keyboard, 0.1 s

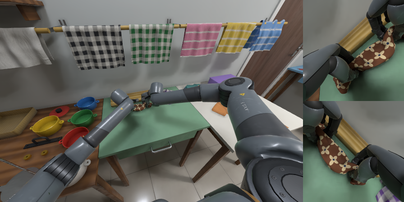R -42 521 576, -2 100 0, -51 -1 86, 3, tips 17 39 122, 25 60 124, 6 58 124, -14 43 57. L -173 521 531, 0 100 1, 20 1 -98, 11, tips 17 -35 123, 25 -62 124, 6 -64 125, -13 -42 61. Base. Head -17 40. Camera 1319, 0 64 77, 100 0 0

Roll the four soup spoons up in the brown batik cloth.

R> x3 L> a1 r1 x11
